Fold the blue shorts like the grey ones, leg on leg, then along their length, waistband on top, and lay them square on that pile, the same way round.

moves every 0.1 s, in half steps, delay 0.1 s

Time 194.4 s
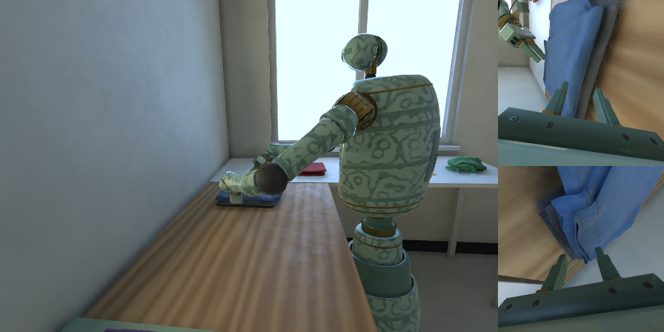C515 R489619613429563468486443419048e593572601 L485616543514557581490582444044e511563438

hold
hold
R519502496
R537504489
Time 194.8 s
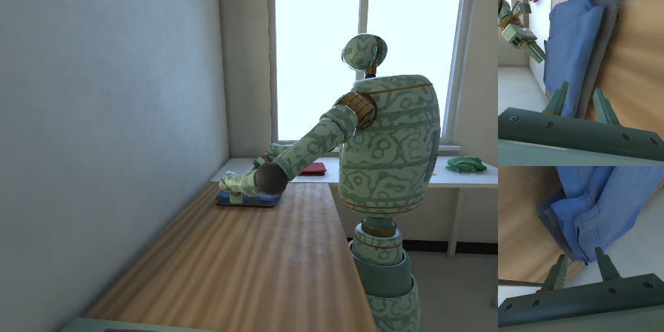C515 R489619613429563468486443419048e593572601 L485616543514557581490582444044e511563438

R546506487
R540502486
R525502487
R509500486
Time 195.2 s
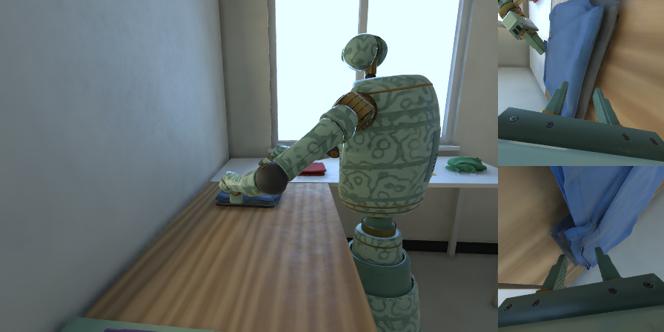C515 R498620610429563468486443419048e603580601 L485616543514557581490582444044e511563438

R499500487
R497498487
R494496489
R490494492
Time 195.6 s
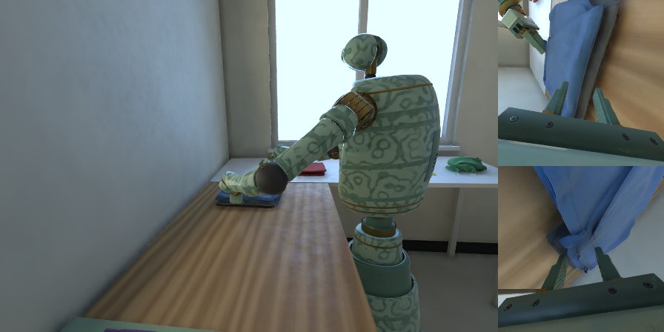C515 R497620607429563468486443419048e605581600 L485616543514557581490582444044e511563438

R487494493
R490494492
R493496494
hold
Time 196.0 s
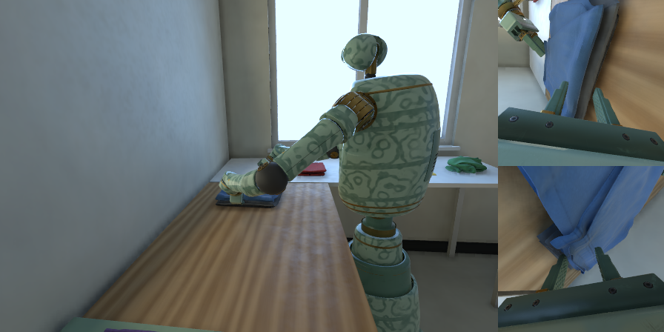C515 R495619606429563468486443419048e603580600 L485616543514557581490582444044e511563438

hold
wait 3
R502502498
R504506499
R506506501498500500500
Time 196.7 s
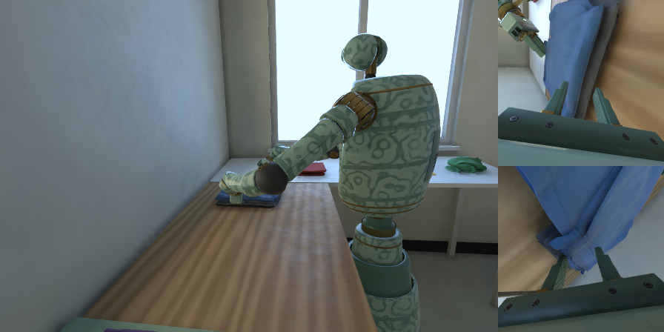C515 R495620606429563468486443419048e603580599 L485616543514557581490582444044e511563438

R506506501
R503504495
R500502492
R498496491
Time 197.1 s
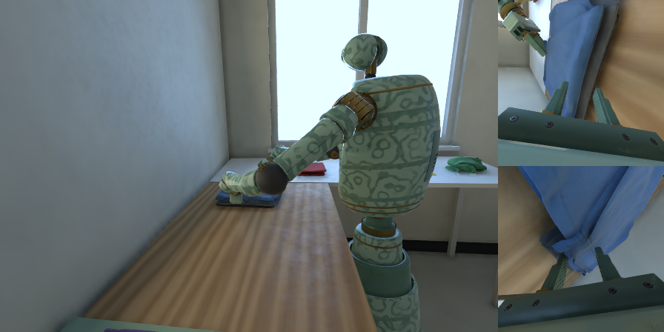C515 R496621606429563468486442420048e603581599 L485616543514557581490582444044e511563438

R499494496
R498492498
R498492500
hold
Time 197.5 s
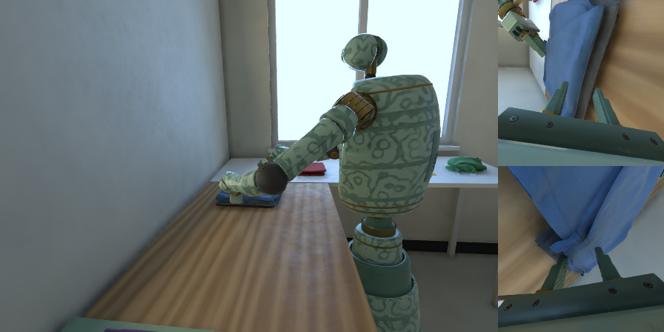C515 R495620605429563468486442420048e603581599 L485616543514557581490582444044e511563438

R500496500
hold
hold
R502500502500500500491
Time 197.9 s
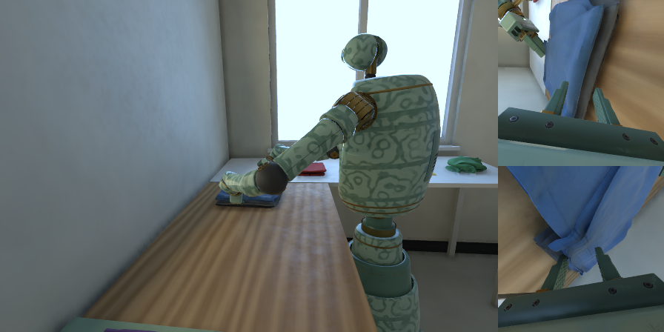C515 R495619605429563467486442420048e603581599 L485616543514557581490582444044e511563438

R503500505502500500482
R503500507
R502500509500500500491
R502500509
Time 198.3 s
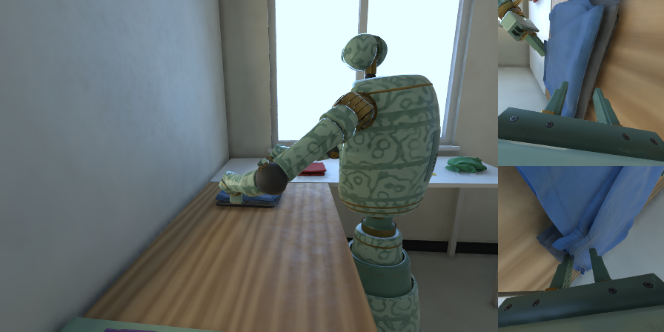C515 R495620606429563468486443419021e603580600 L485616543514557581490582444044e511563438

R502502509500500500492
R501504506
R501504506500500500493
R503504507500500500493
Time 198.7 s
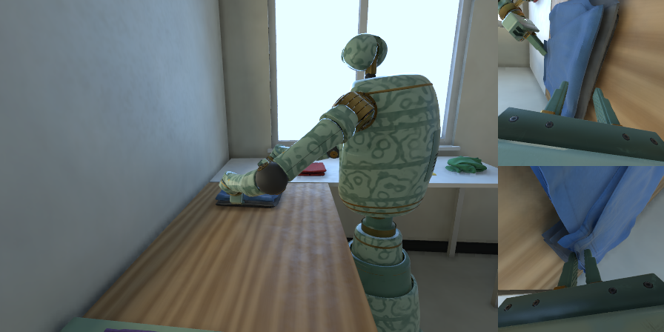C515 R495620608429563468486443419005e603580600 L485616543514557581490582444044e511563438

R502504509
hold
R502500502
hold
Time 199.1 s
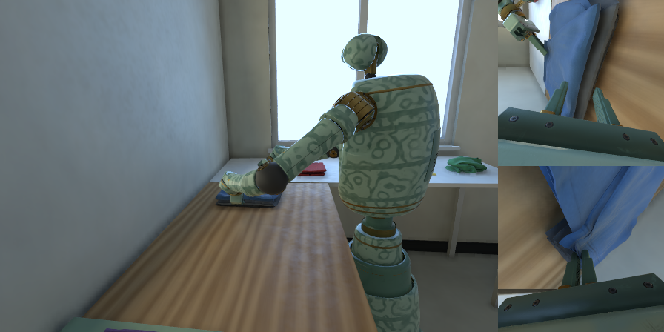C515 R496621609429563468486443419005e602579600 L485616543514557581490582444044e511563438

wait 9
R501498506
R503496515
R504494519
R503496515500500502500
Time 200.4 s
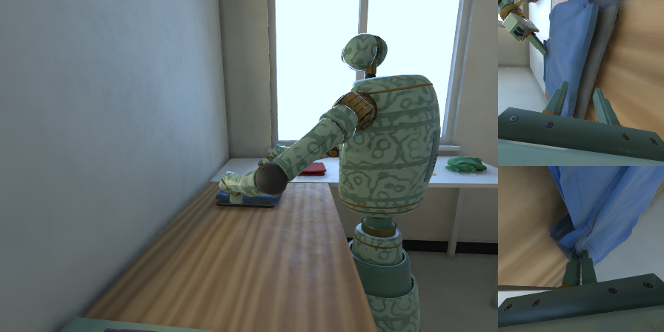C515 R496621611429563468486443419005e602579601 L485616543514557581490582444044e511563438

R502498509
hold
hold
hold
R502494509
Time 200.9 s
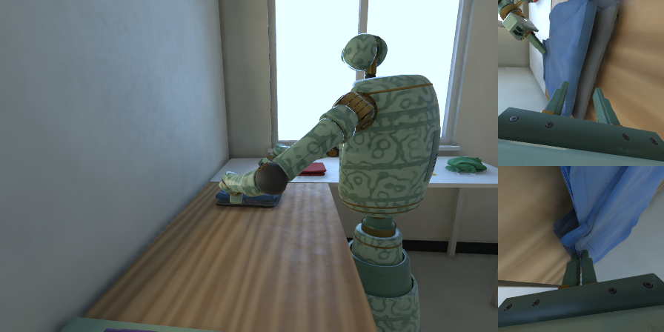C515 R496620613429562468486442419005e602578602 L485616543514557581490582444044e511563438

R503492517
R502490519500500498500
R504492519
R504494519
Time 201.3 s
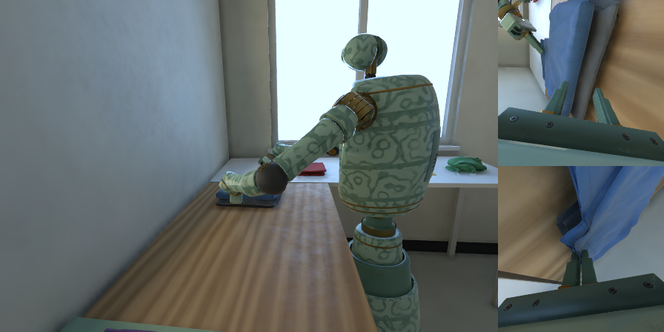C515 R497619617429563468486443419005e601577604 L485616543514557581490582444044e511563438

R504498519
R504500519
R505500517
R502500511
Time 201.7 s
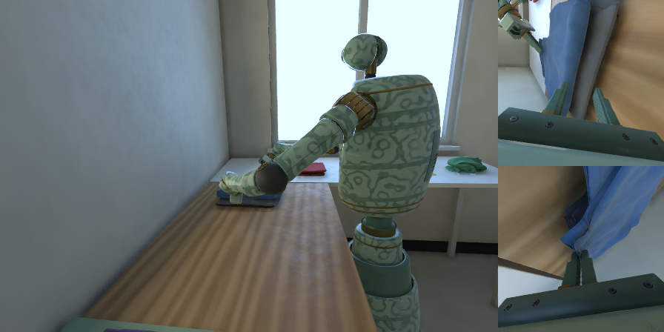C515 R497619620429563468486443419005e601575605 L485616543514557581490582444044e511563438

hold
hold
hold
hold
L506498522500500500508
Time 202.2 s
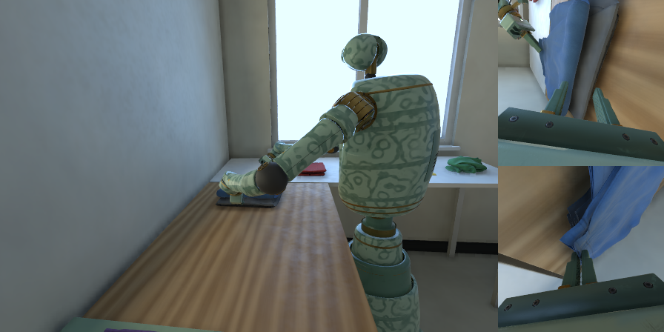C515 R497619621429563468486443419005e600575605 L485616543514557581490582444044e511563438

L509498545
L511500555
L509500553
L509504545
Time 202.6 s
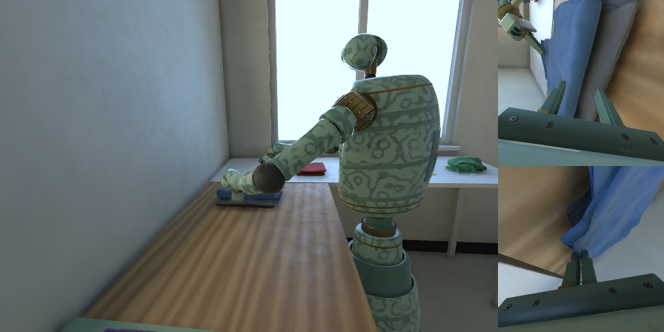C515 R497619621429563468486443419005e600575605 L487617552514557581490582444052e510564444

L506506538
L507508534
L507508532
L506508528
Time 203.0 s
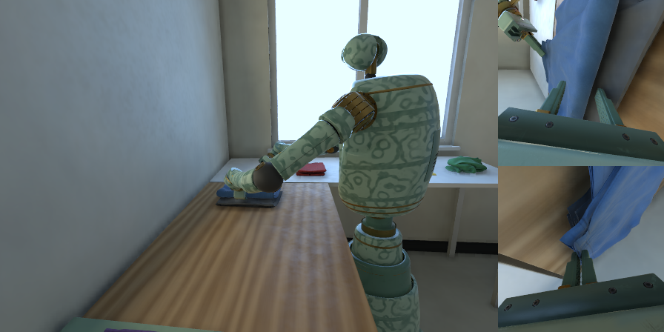C515 R497619621429563468486443419005e600575605 L488618560514557581490582444052e510566452

L505504524
L503502513
L501500504
hold
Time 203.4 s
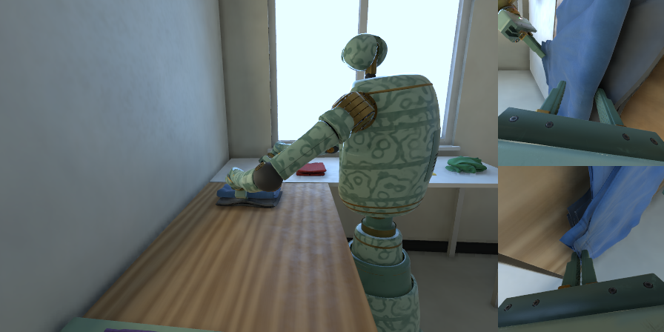C515 R497619621429563468486443419005e600575605 L489619564514557581490582444052e510567456

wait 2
L500500500500500500491
L500502498500500500481
L500504498
L500504498500500500490
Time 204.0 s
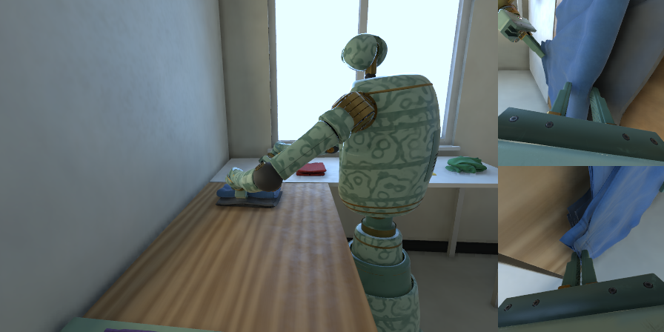C515 R497619621429563468486443419005e600575605 L489619564514557581490582443033e510567457

L500504498
L501506496500500500490
L499506494
L500506492500500500493
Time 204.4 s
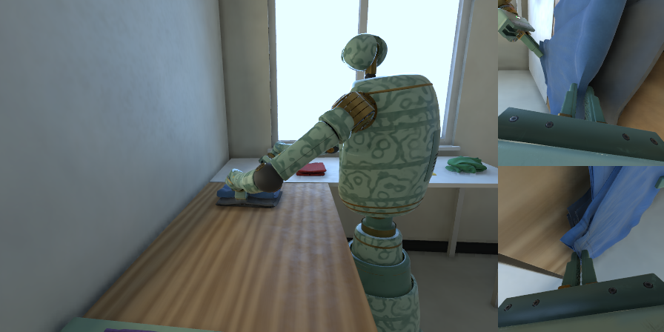C515 R497619621429563468486443419005e600575605 L489621564514557581490582443014e510568457

L499506494500500500493
L499506494500500500495
L501504494498502502495
R503498503502500500500 L501502494498500502495
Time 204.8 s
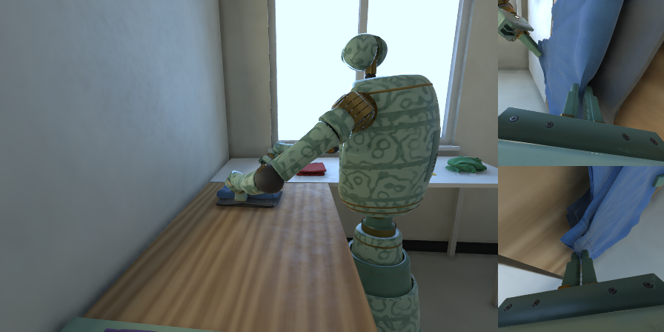C515 R497619621429563467486442420005e600575605 L489622563514557581490582444009e511569456

hold
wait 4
R501498504
hold
hold
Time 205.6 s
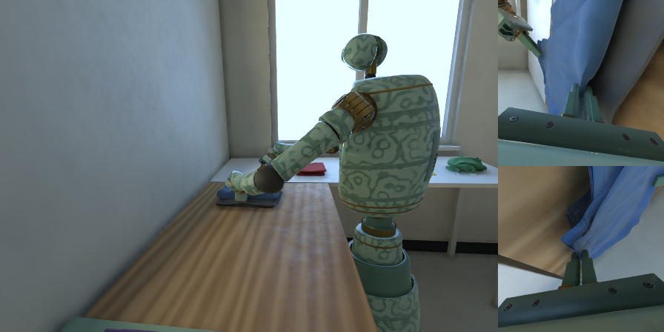C515 R497619621429563467486443419005e600575605 L489622563514557581490582444009e511569456

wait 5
R501500494 L498498489498502500500
R499500485 L496498481
R497502483 L497498477
R499504484 L497500477
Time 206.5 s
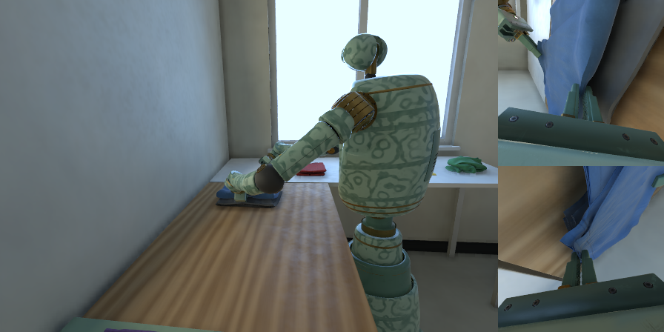C515 R497619618429563467486443419005e601576604 L488622561515557581490582443009e511569455

R499504485 L496500479
R499502485 L496500479
R499502485 L497500477
R499504485 L497500477
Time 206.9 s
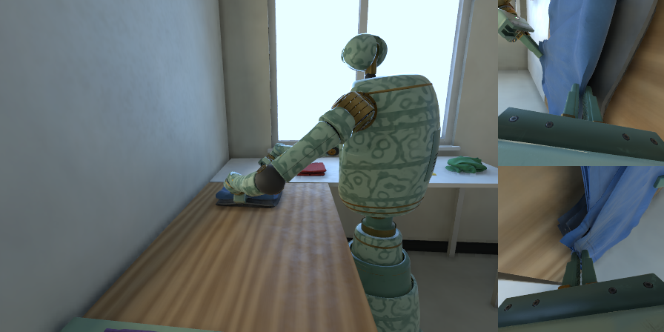C515 R496620615429563467486443419005e601577603 L488622558514557581490582443009e511568452

R499504485 L496500479
R499504487 L496500479e497490485
R500502492
hold
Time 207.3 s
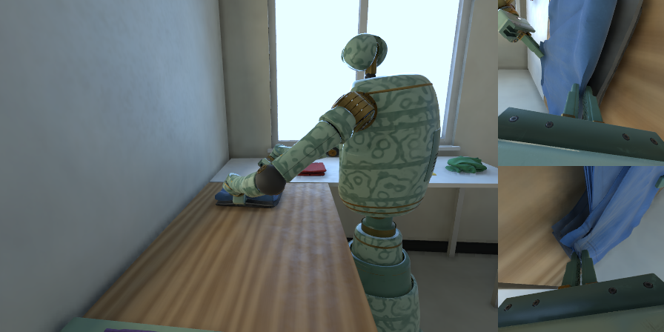C515 R496621612429563467486443419005e602578601 L487622554514557581490582443009e511568449

L499500494
hold
hold
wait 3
R502498502500502500521
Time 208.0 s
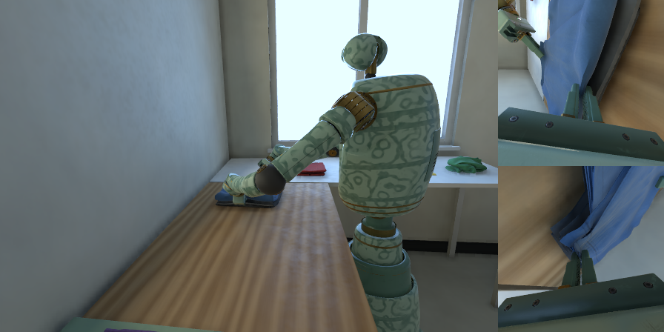C515 R496621611429563467486443419005e602578601 L487622554515557581490582443009e511567449

hold
R500500498
hold
hold
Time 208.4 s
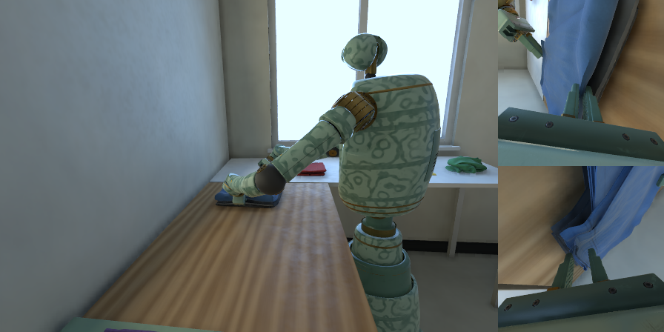C515 R496621611429563468486443419026e602579601 L487622554515558580490582443009e511567449

R500498498
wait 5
R503500505 L500498500
R504502511
R505502517 L502498502500500500500
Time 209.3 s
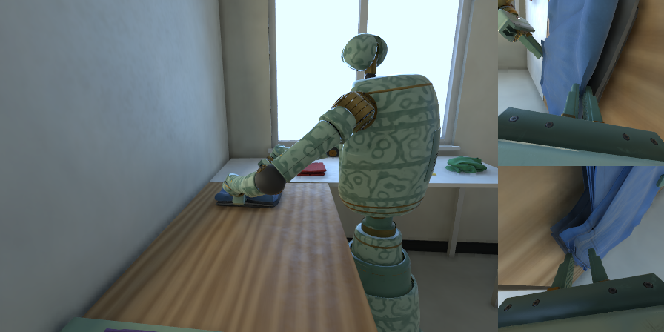C515 R496621612429563468486443419026e602579601 L487622554515558580490582443009e511567449

R505502517
R504500521
R505500526
R504500528
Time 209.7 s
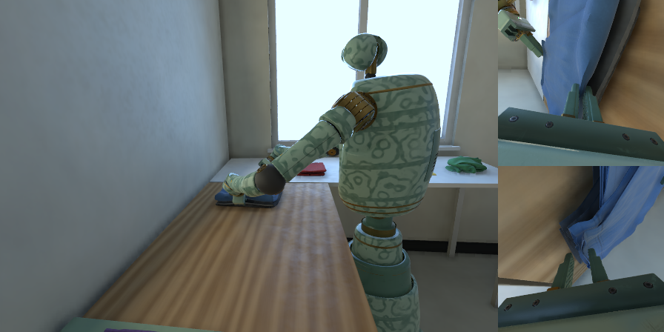C515 R497621615429563468486442419026e601577602 L487622554514558580490582443009e511567449

R507498524502500498500 L500500500500500500515
R509482516505498497500 L502498500
R512470509505498495500 L502494502
R514462503506496493500 L502492502
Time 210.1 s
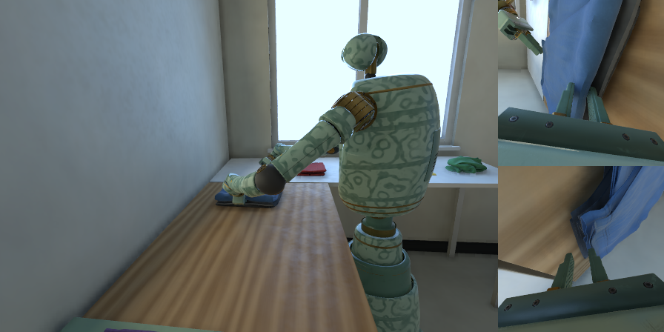C515 R498620620430564469485444419026e601575605 L487622554515558580490582443024e511567449

R514462503508496493500 L502494502
R512460502508496493500 L502496502
R513462499508496491500 L502496502
R516462481511496488500 L499496494
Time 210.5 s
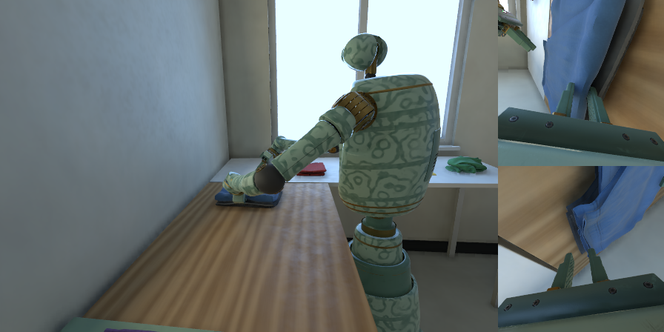C515 R501612621434569470485449415026e604575608 L487621555514558580490582443024e511567449

R519464459514494484509 L499496484
R521466449514492483500 L499496477
R521466447514492483516 L497498477
R521466449514494481500 L496500479
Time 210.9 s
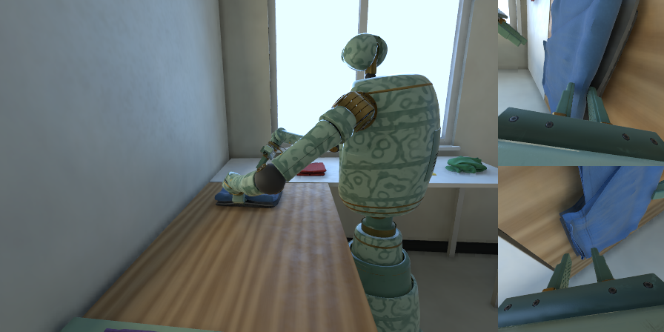C515 R504605614443578475483459410035e606574610 L487620552514558580490582443024e511566447

R521464451516494481509 L497498477
R521464449516492481500 L497498477
R521466449514492481508 L496496479500500502500
R521466451512494480500 L491486486492496507500
